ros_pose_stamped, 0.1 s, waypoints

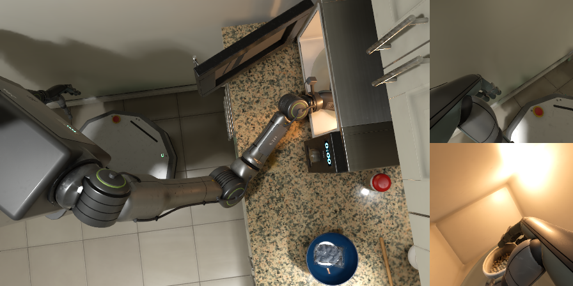R 809 -613 1006, 93 0 -36, 8 -98 20, 74, tips 18 9 148, 25 93 149, 4 109 149, -15 104 145, -33 100 130. L 125 293 489, -13 -47 -87, -76 -51 39, 114, tips 18 13 147, 25 -124 148, 5 -125 149, -15 -125 145, -33 -123 122. Camera 286 -434 2098, 6 5 -100, 61 -79 0
right_pose: {position: {x: 0.8085, y: -0.6130, z: 1.0060}, orientation: {x: 0.820, y: 0.090, z: 0.562, w: 0.062}}
right_gripper: {position: 0.0737}
right_thumb: {thumb_x: 0.0183, thumb_y: 0.0094, thumb_z: 0.1480}
right_index: {index_x: 0.0248, index_y: 0.0925, index_z: 0.1492}
right_middle: {middle_x: 0.0045, middle_y: 0.1094, middle_z: 0.1494}
right_ring: {ring_x: -0.0151, ring_y: 0.1038, ring_z: 0.1447}
right_little: {little_x: -0.0331, little_y: 0.0998, little_z: 0.1297}
left_pose: {position: {x: 0.1248, y: 0.2925, z: 0.4893}, orientation: {x: 0.868, y: -0.427, z: 0.046, w: 0.250}}
left_gripper: {position: 0.1142}
left_thumb: {thumb_x: 0.0181, thumb_y: 0.0126, thumb_z: 0.1470}
left_index: {index_x: 0.0251, index_y: -0.1243, index_z: 0.1483}
left_middle: {middle_x: 0.0048, middle_y: -0.1247, middle_z: 0.1491}
left_ring: {ring_x: -0.0149, ring_y: -0.1253, ring_z: 0.1446}
left_little: {little_x: -0.0335, little_y: -0.1232, little_z: 0.1223}

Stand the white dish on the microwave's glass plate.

right_pose: {position: {x: 0.8083, y: -0.6130, z: 1.0051}, orientation: {x: 0.821, y: 0.089, z: 0.561, w: 0.062}}
right_gripper: {position: 0.0613}
right_thumb: {thumb_x: 0.0172, thumb_y: 0.0154, thumb_z: 0.1481}
right_index: {index_x: 0.0249, index_y: 0.0960, index_z: 0.1492}
right_middle: {middle_x: 0.0052, middle_y: 0.1032, middle_z: 0.1488}
right_ring: {ring_x: -0.0146, ring_y: 0.1013, ring_z: 0.1446}
left_pose: {position: {x: 0.1242, y: 0.2923, z: 0.4894}, orientation: {x: 0.868, y: -0.427, z: 0.047, w: 0.250}}
